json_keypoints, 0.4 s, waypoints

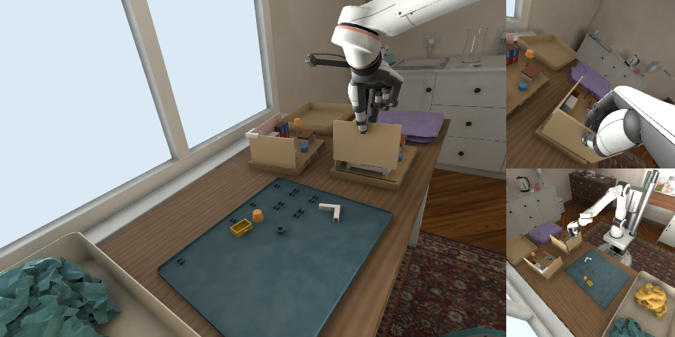R 562 -198 198, -1 -4 -100, 1 -100 4, 1, tips 22 57 176, 34 78 178, 9 79 178, -14 61 80, -31 59 72. Base. Camera 337 532 486, 60 -65 -47, -78 -61 -14
{"arm": {"points": [562.7, -193.0, 318.0, 561.8, -187.7, 197.7, 562.0, -208.5, 198.6], "thumb": [21.6, 56.6, 176.5], "index": [33.8, 78.4, 178.0], "middle": [8.9, 78.9, 177.5], "ring": [-14.3, 61.0, 79.8], "little": [-31.1, 59.3, 72.3]}, "base": [0.0, 0.0, 0.000]}

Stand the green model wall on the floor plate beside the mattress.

{"arm": {"points": [563.1, -192.2, 278.2, 561.4, -187.5, 157.9, 561.6, -207.5, 158.8], "thumb": [23.5, 72.7, 171.3], "index": [31.8, 69.9, 175.0], "middle": [8.3, 71.3, 174.0], "ring": [-14.7, 60.7, 79.9], "little": [-30.3, 58.8, 72.8]}}
